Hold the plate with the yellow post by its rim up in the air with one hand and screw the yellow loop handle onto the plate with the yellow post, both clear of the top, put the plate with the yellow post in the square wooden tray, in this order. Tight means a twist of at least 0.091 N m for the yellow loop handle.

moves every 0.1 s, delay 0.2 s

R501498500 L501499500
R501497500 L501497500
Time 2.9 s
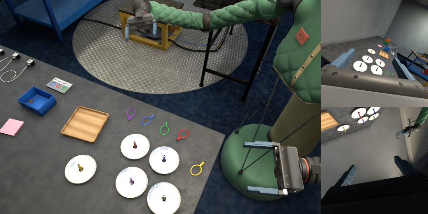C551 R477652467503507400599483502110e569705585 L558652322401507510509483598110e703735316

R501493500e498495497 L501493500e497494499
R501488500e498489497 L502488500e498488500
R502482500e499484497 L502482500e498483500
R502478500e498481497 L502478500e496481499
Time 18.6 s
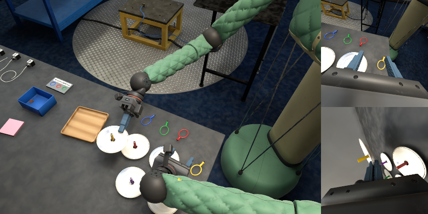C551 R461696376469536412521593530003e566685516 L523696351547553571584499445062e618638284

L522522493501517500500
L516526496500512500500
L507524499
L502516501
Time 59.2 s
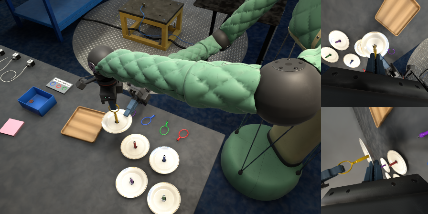C551 R465695394452536420527593525003e581694525 L457672387500600500502500600003e559577321

L501498500500513500500
L501498500500508500500
L501497500500505500500
L501497500500504500500
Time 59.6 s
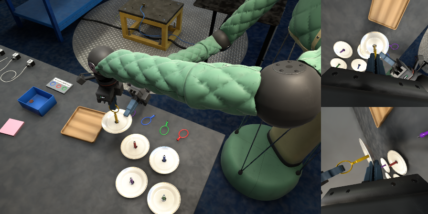C551 R464695394452536420527593525003e582694525 L457672387500600500523500597003e559578321

L501498500500503500500
L501498500500503500500
R501498500500500500500 L502498500500500500500
hold
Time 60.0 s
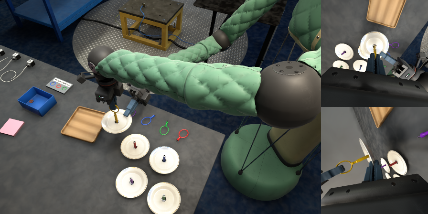C551 R464695394452536420527593525003e582694525 L457672387500600500527500596003e559578321

hold
L501498501500500500500
R501498501
L502498501500500500511
L502498500
hold
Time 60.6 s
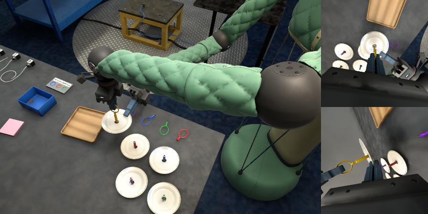C551 R464695394452536420527593525003e582694525 L457672388499600500526500597003e559578321

hold
L501499500500500502500
L499499501502500509500
L498498501504500514500
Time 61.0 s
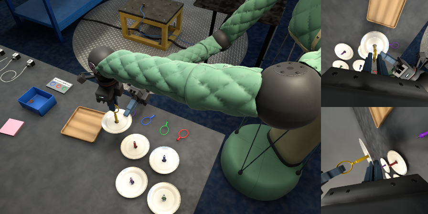C551 R464695394452536420527593526003e582694525 L457672387499600500526500597014e559578320

L499497501505500516500
L499498500505500516500
L499498501504500516500
L499498502504500516500
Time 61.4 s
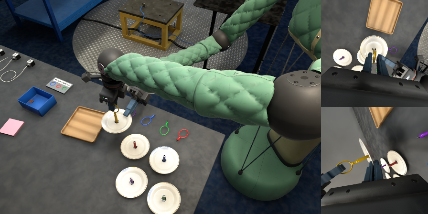C551 R464695394452536420527593526003e582694525 L456672388479598506526500597014e565578311

L499497501505501516500
L499497501504501513500
L500498501502500507500
hold
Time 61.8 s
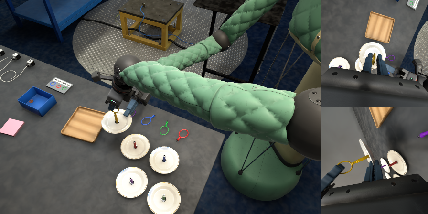C551 R464695394452536420527593526003e582694525 L455672388457589511527500596014e571580304

L501498501
L501498501500500500486
hold
hold
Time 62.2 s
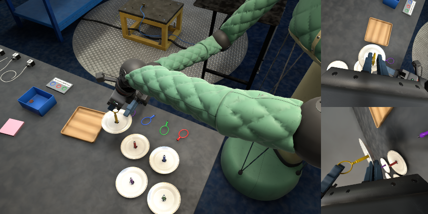C551 R464695394452536420527593526003e582694525 L455672388453588512526500596014e572580303

hold
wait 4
L502498502
hold
hold
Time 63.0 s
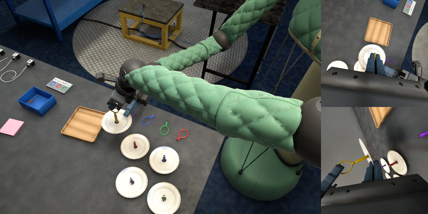C551 R464695394452536420527593526003e582694525 L455672388453588512526500597003e571580303

hold
R501498500500500500523
hold
hold
hold
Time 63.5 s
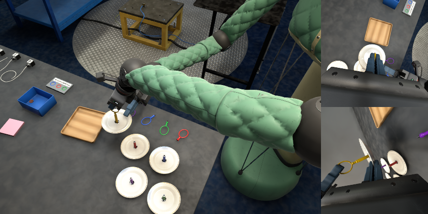C551 R464695394452536420527593526003e582694525 L455672388453587512526500597003e571580303

hold
hold
R503497504
R508493512
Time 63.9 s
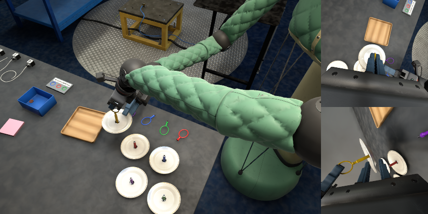C551 R464695394452536420527593526026e582694525 L455672388453588513526500596003e571580303

R514489521
R519486529
R521484533 L498498503
R522483533 L488499506e487506517
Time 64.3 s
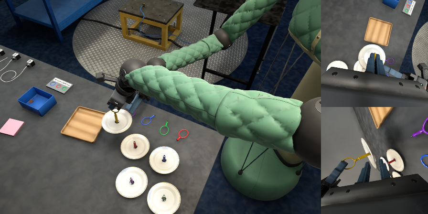C551 R469691402452536420527593526026e586695533 L455672388453588513526500596003e572580303

R520485532 L478501509e481508525
R515489525e505495524 L469502513500499500500e477511533
R510492516e502492516 L463502514e475514538
R505493508e499493507 L461500515500499500500e475514541
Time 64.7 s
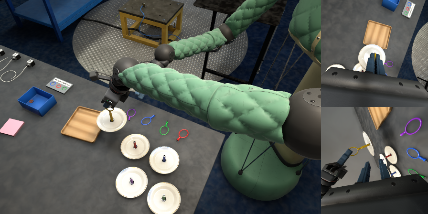C551 R478685415452536420527593526026e592696545 L446673391454588512526500597003e566582311

Re497499500 L464504514e476519543
L463502514e476519546
L464502513500499501500
L466506513
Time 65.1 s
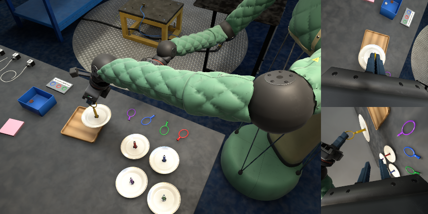C551 R478684418452536420527593525026e593694548 L428675397454588512525500597003e556586326

L473511510500499500500
L483515506
L492519503
L498521500
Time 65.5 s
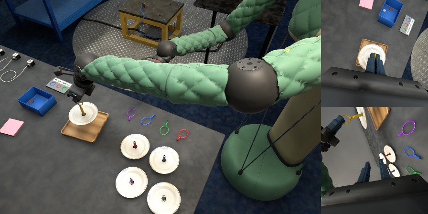C551 R478684418452536420527593525026e593694548 L415680402455588512524499597003e550593341

L502520499
L503516499
L502509499
hold
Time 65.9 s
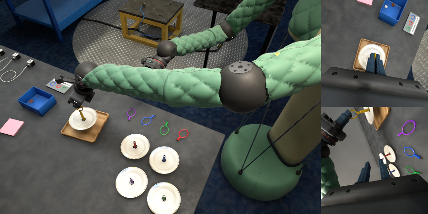C551 R479684418452536420527593526026e593694548 L414689402454588512524500597003e550599345

L502499500
hold
hold
hold
hold
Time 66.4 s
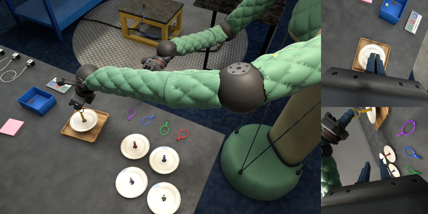C551 R478684418452536420527593525026e593694548 L414691402454588512524500597003e550600346

R501499499
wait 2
L501501501
L501504502
L501506501
L501505500
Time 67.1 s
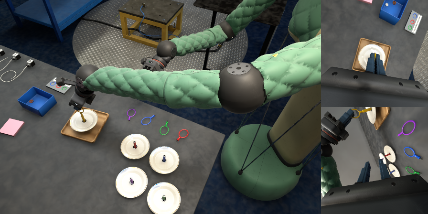C551 R478684418452536420527593525026e593694548 L414692403454588512524500597003e549601347

L502502500
hold
R502498498
hold
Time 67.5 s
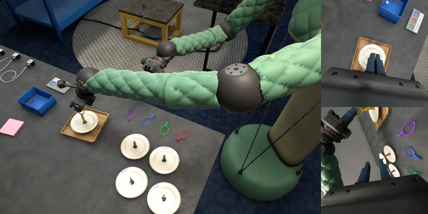C551 R478684418452536420527593525026e593694548 L414695403454588512524500597003e549603348

L502498499
R501499500 L502499499
L502500499
L502501499
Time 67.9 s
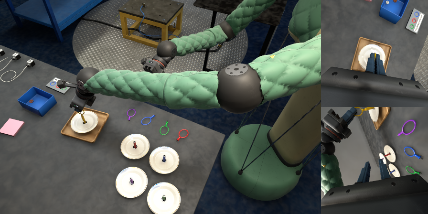C551 R479684417452536420527593525026e593694548 L414695403454588512524500597003e549603348

L502501500
L502501500
L503500499
L503500499
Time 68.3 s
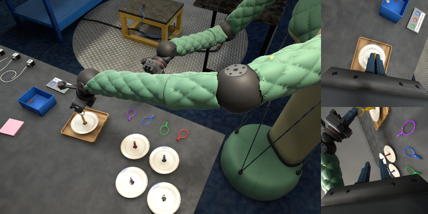C551 R478684417452536420527593525026e593694548 L413696403454588512524500597003e549604349

L502500499
L502501500
L502498499
hold
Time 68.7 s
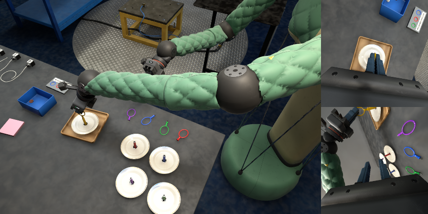C551 R479684417452536420527593525026e593694548 L414697403454588512524500597003e549604349

hold
hold
hold
hold
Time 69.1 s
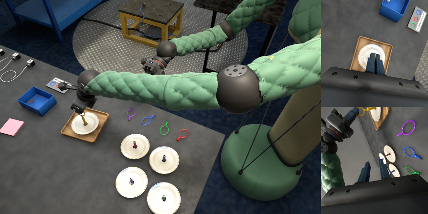C551 R478684417452536420527593525026e593694548 L414697403454588512524500597003e549604349

L502498500500500500540
L502498500500500500540
L502498500500500500540
L502498499500500500540
L502497499500500500521
hold
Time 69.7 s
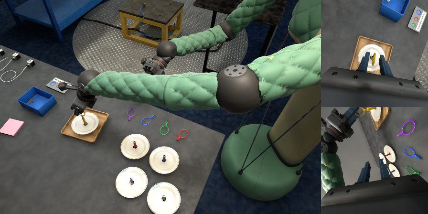C551 R478684417452536420527593525026e593694548 L414697403454588512524500597047e549604349

L502492500
L502482500
L503471499500500502500
L508464499501500505500
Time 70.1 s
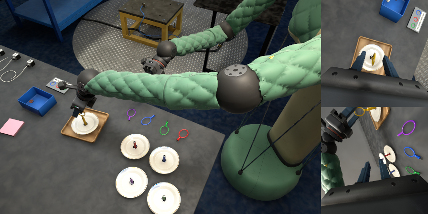C551 R478684417452536420527593525026e593694548 L414694403454588511524500597050e549602348

L514462498501500509500
L520467497500500512500
L524470498501500514500
L525472499502500514500
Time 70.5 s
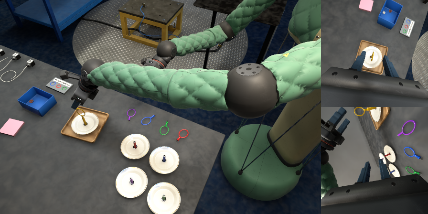C551 R478684417452536420527593525026e593694548 L419680402443582511524503597050e553591333

L523476499501500513500
L518480499501500511500
L512488499501501507500
L506494499
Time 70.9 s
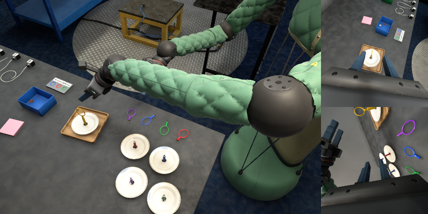C551 R479684417452536420527593526026e593694548 L428669402429569512523506597050e560588320

R501498500
hold
hold
hold
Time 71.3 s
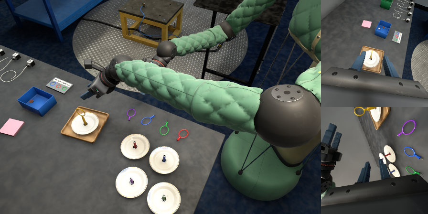C551 R478684417452536420527593526026e593694548 L429668402427567513523506597050e562589317

L502498499
L502499498
hold
L502499499
hold
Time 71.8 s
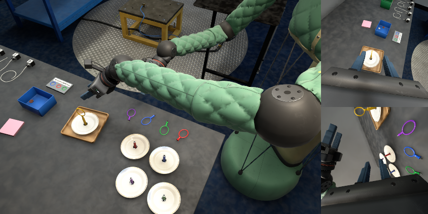C551 R478684417452536420527593526026e593694548 L429668402427567513523506597050e562589317

hold
hold
hold
hold
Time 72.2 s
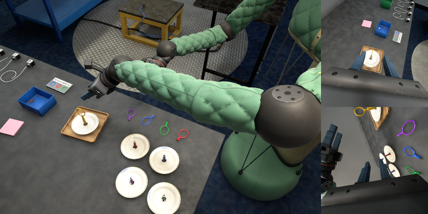C551 R478684417452536420527593526026e593694548 L429668402427567513523506597050e562589317

hold
hold
hold
hold
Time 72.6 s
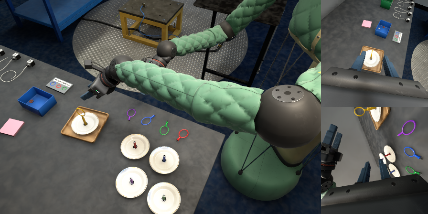C551 R478684417452536420527593526026e593694548 L429668402427567513523506597050e562589317

done
